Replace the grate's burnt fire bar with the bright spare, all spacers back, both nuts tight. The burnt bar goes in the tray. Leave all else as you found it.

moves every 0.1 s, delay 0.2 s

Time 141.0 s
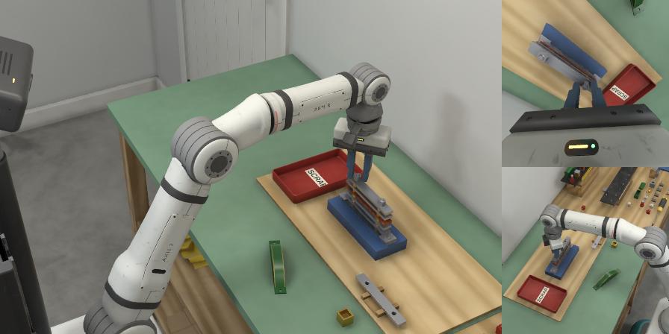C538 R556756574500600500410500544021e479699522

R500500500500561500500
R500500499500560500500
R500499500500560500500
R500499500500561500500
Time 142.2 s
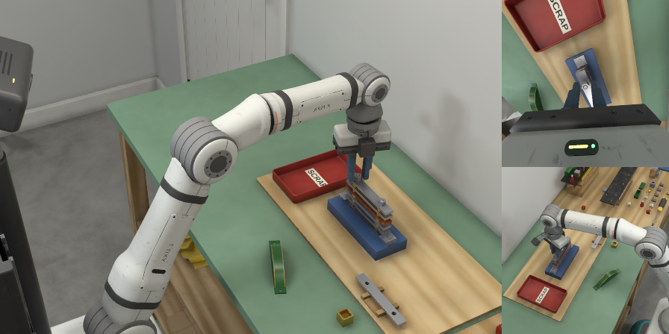C538 R556756574500600500600500507021e479699522

hold
R500500500
hold
R500500500500496500500
R500500500500476500500
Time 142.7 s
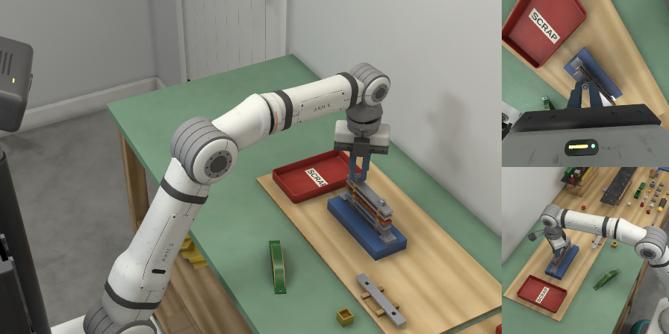C538 R556756574500600500599500485013e479699522

R500500500500454500500
R500500500500442500500
R500500500500439500500
R499500500500439500500
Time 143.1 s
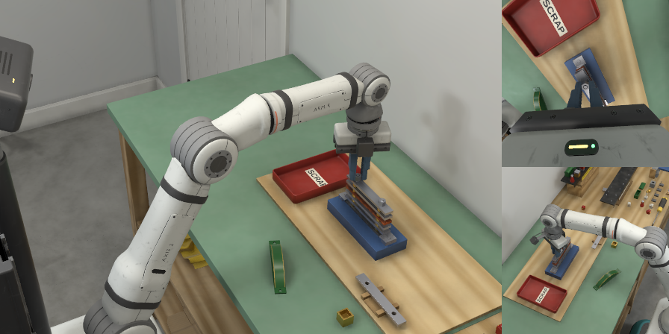C538 R556756574500600500598500518013e479699522

R499500500500440500500
R499500500500440500500
R499500500500439500500
R499500499500439500500
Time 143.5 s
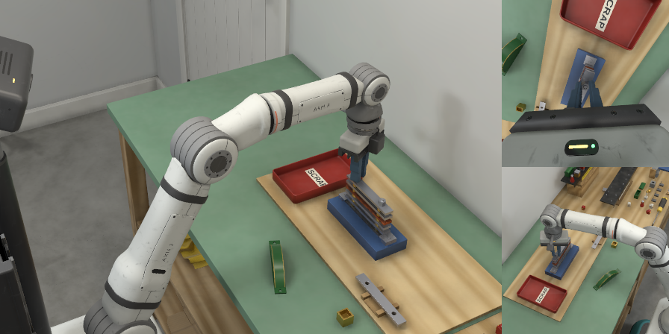C538 R556756574500600500540500592013e479699522

R499500499500439500500
R499500499500440500500
R499500499499440500500
R499500499499439500500
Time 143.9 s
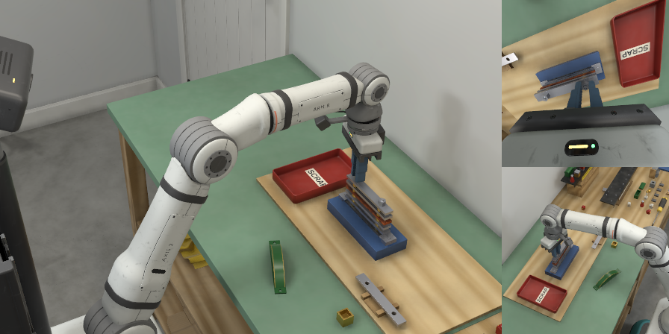C538 R556755574500600500464500593013e479699522

R499500499500439500500
R499500499500440500500
R500500499499440500500
R500500499499439500500
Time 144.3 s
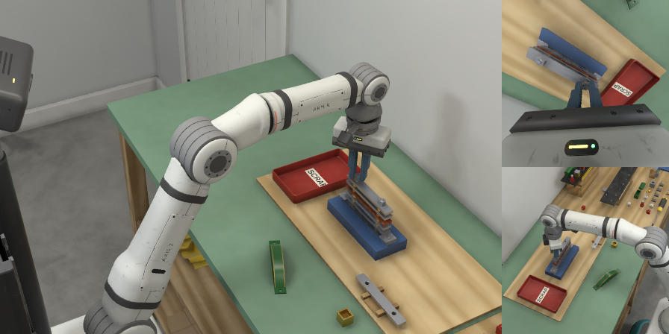C538 R556755575500600501406500533013e479699522

R500500499500439500500
R500500499500440500500
R500500499499440500500
R500500499500439500500
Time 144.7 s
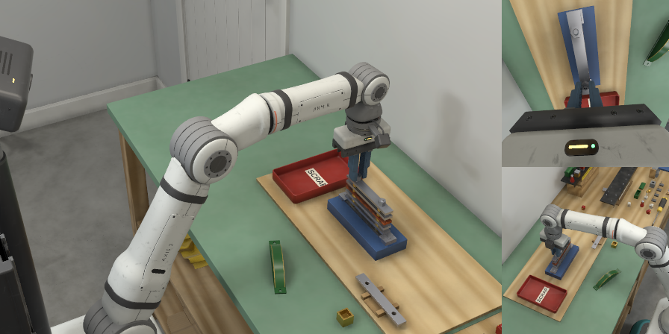C538 R556755575500600500414500449013e479699522

R500500499500439500500
R500500499500439500500
R500500499500444500500
R500500499500464500500
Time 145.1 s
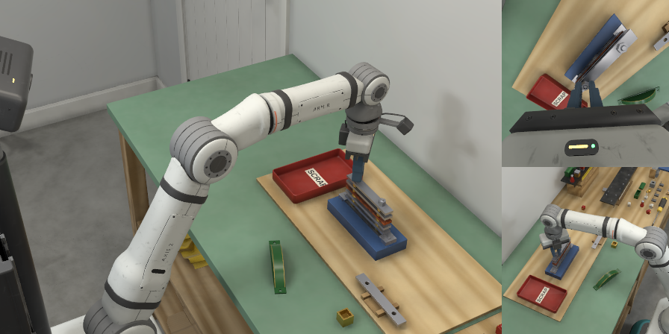C538 R556755574500600500484500401013e479699522

R500500499500486500500
hold
hold
R500500500500500500510
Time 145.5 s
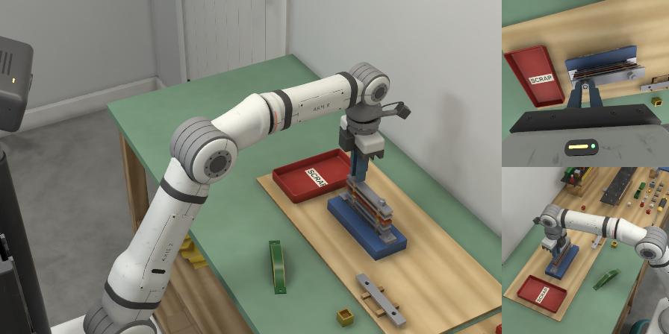C538 R556755574500600500537500407013e479699522

R500500500500500500508
hold
hold
R500499500500504500500
R500499500500524500500
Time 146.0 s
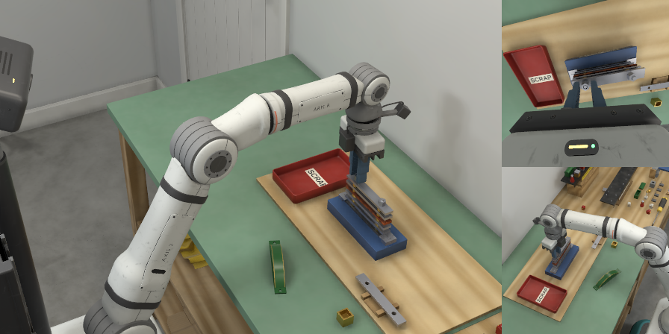C538 R556755574500600500537500407021e479699522

R500500500500547500500
R500500499500558500500
R500500499500560500500
R500499500500561500500
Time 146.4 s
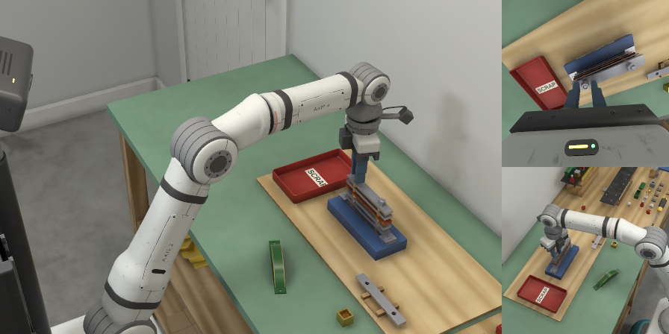C538 R556755574500600500505500400021e479699522

R500500500499561500500
R500500500499560500500
R500500500500560500500
R499499500500561500500
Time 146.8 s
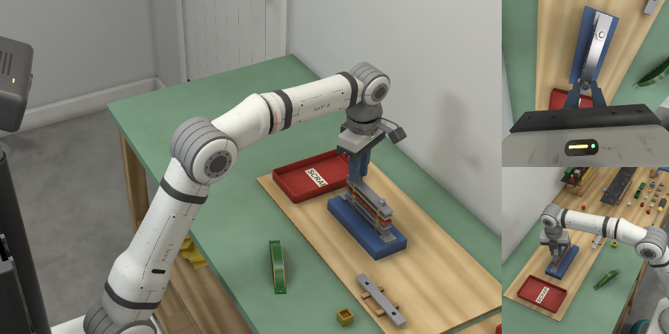C538 R556755574500600500427500432021e479699522

R499500500500561500500
R500500500500560500500
R500500500500560500500
R500499500500561500500
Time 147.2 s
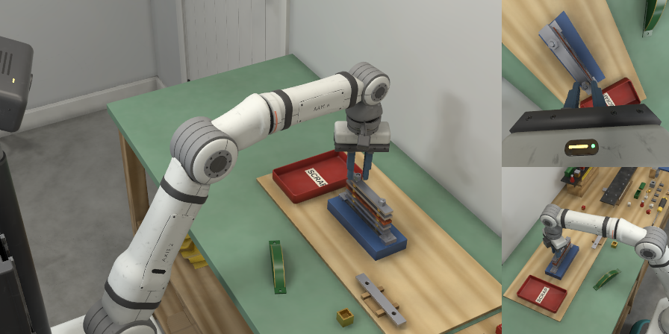C538 R556755574500600500401500513021e479699522

R500500500500561500500
R500500500500560500500
R500500500500560500500
R500500500500561500500
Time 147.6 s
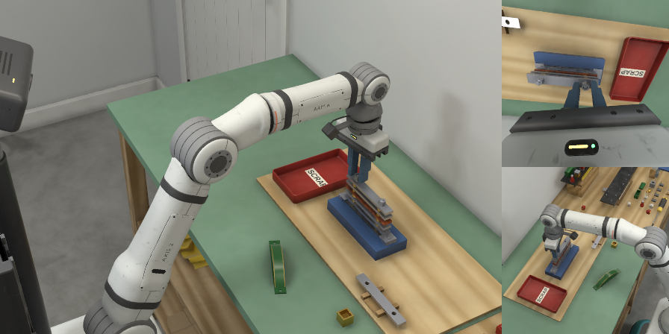C538 R556755574500600500455500589021e479699522

R500500500500561500500
R500500500500561500500
R500499500500560500500
R499499500500560500500
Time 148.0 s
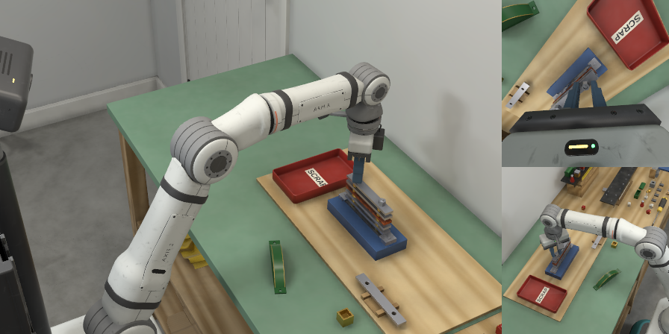C538 R556755574500600500530500596021e479699522

R500500500500561500500
R500500500500561500500
R500500500500556500479
R500499499500536500500
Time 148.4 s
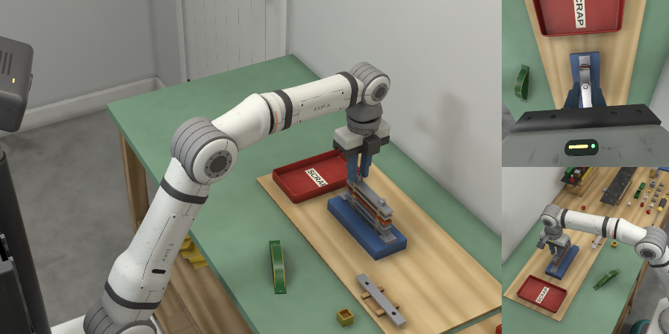C538 R556755574500600500592500539021e479699522

hold
R500500500500503500500
hold
hold
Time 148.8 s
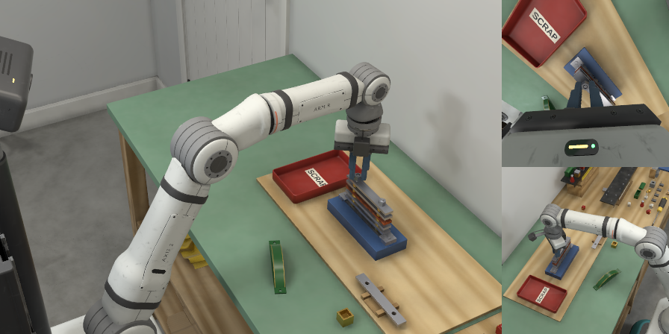C538 R556755574500600500599500486014e479699522

R500500500500495500500
R500500500500476500500
R500500500500456500500
R500500500500445500500
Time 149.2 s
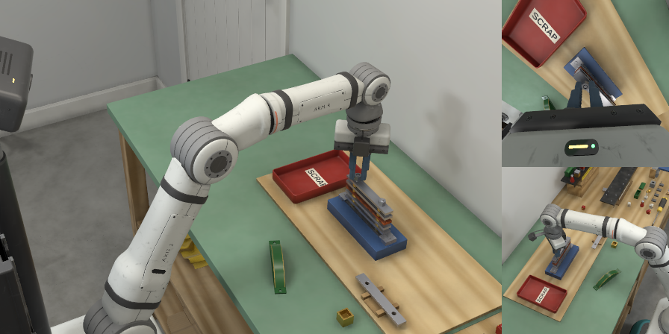C538 R556755574500600500599500487013e479699522

R500500500500443500500
R499500500500442500500
R499500500500442500500
R499500500500442500500
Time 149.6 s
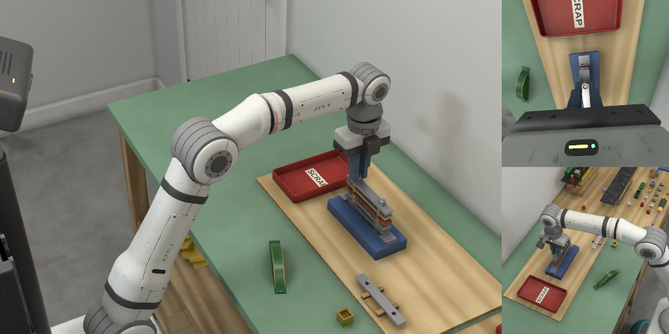C538 R556755574500600500583500555013e479699522

R499500500500442500500
R499500500500442500500
R499500499500443500500
R499500499500443500500
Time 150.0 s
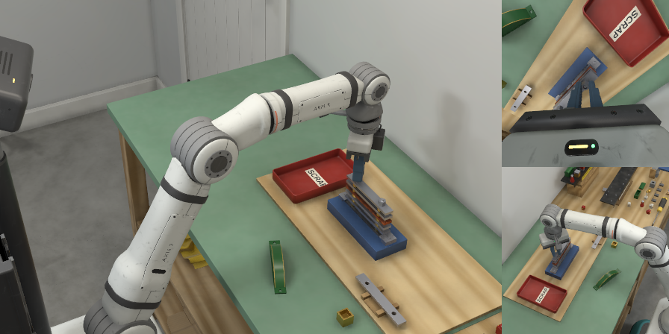C538 R556755574500600500515500599013e479699522

R499500499500442500500
R499500499500442500500
R499500499500442500500
R499500499500442500500
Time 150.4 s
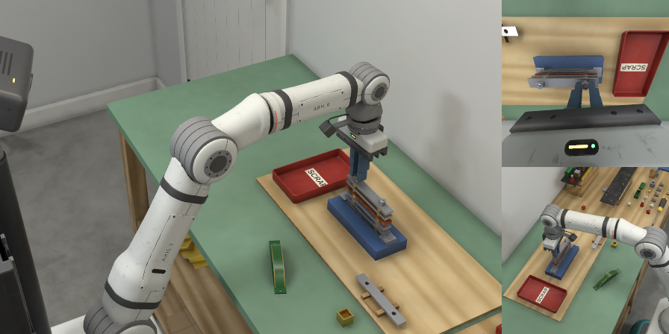C538 R556755575500600500437500578013e479699522

R499500499499443500500
R500500499499443500500
R500500499500442501500
R500500499500442500500
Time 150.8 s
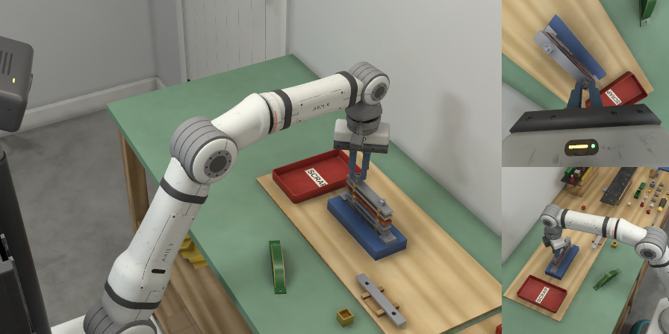C538 R556755575500600500400500506013e479699522

R500500499500442500500
R500500499500442500500
R500500499500442500500
R500500499500443500500
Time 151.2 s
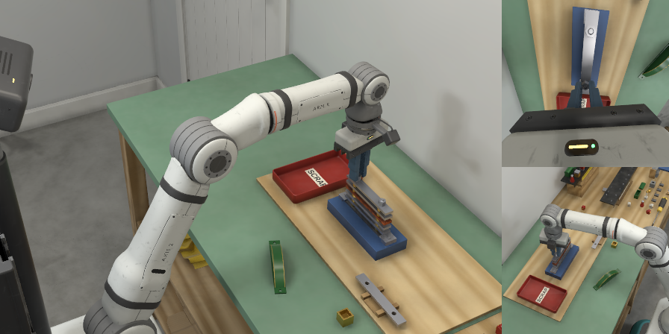C538 R556755575500600500429500430013e479699522

R500500499500446500500
R500500500500465500500
hold
hold
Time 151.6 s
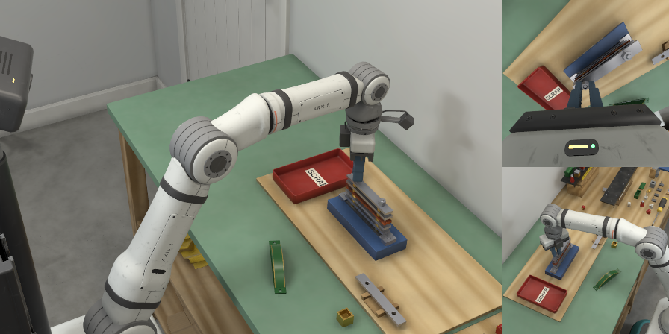C538 R556755574500600500502500400013e479699522

hold
R500497500
R500495500
hold
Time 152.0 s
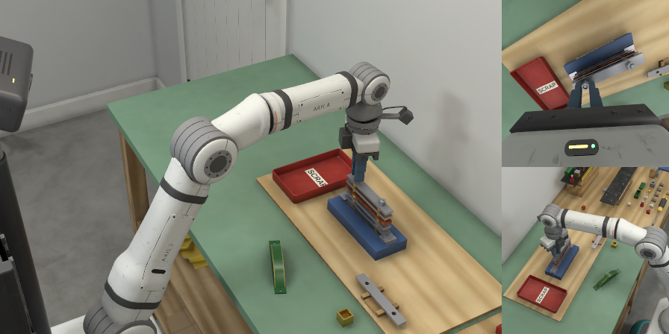C538 R556755574500600500513500401013e479699522

hold
hold
R500493500
R502487500500503500500
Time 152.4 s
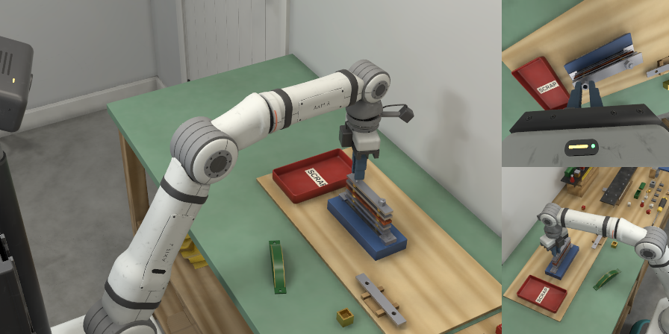C538 R556754574500600500513500401013e479699522

R507488502500518500500
R513494505500534500500
R519504508500547500500
R522512508500554500500
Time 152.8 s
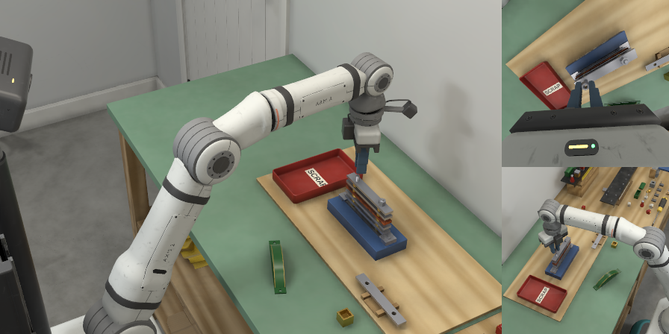C538 R559750575500600500489500401013e482701524

R523519508500557500500
R523521508500558500500
R522522509499558500500
R522524509499558500500
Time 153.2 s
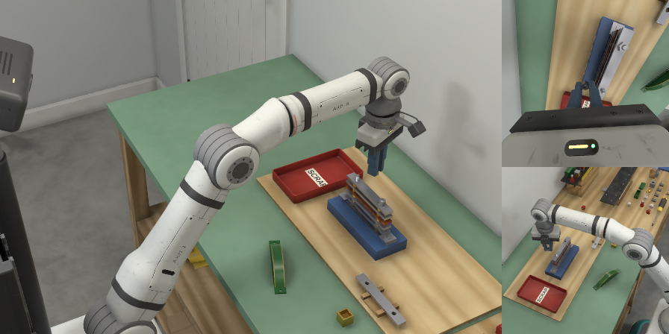C538 R567755578500600500428500431013e488706527

R522526509500558499500
R522528508500557499500
R520530507500552499500
R517533506500543500500
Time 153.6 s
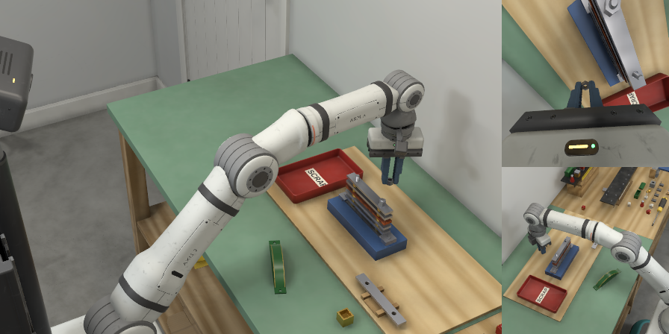C538 R576766582500600500400500508013e497715532

R510529503500527500500
R504525501500512500500
R500517500
R499510500
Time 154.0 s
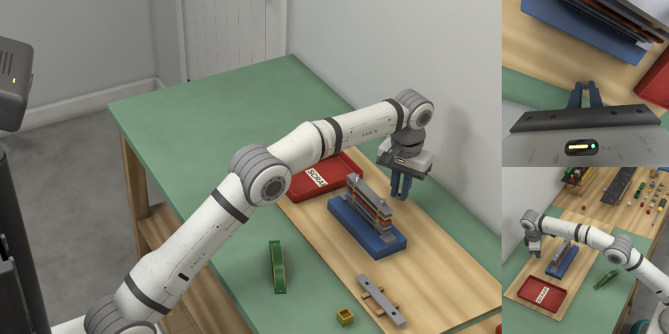C538 R582779584500600500417500556013e503723535

hold
hold
R500500500500500500517
R500499500
hold
